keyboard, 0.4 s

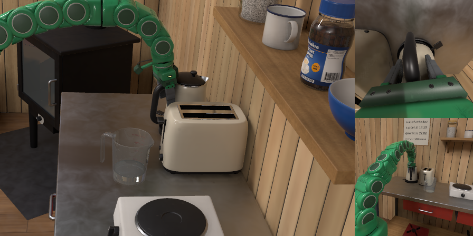R 47 821 1738, 18 98 8, -41 1 91, 58. Camera 968, 5 46 89, 99 -10 0

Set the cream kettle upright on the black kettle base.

> z6
